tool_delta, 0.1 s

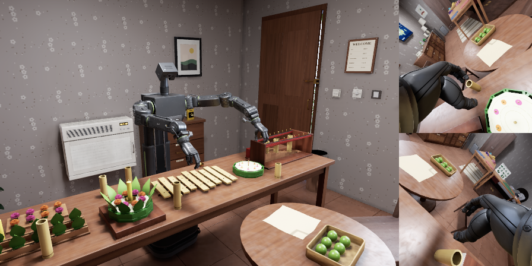R -40 476 1191, 0 100 0, 66 0 -76, 47, tips 12 9 104, 20 69 105, 5 69 105, -8 34 55, -17 32 50. L 389 470 1584, 0 100 0, -65 0 76, 47, tips 13 -9 104, 20 -69 105, 5 -69 105, -8 -33 56, -18 -32 50. Base. Camera 1488, 0 25 97, 100 1 0

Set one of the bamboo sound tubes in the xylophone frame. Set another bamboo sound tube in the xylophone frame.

R501500500500500500499t500500500i500499500m500500500r500500500l500500500 L499500500500500500499t500500500i500500500m500500500r500500499l500500499 B496474496
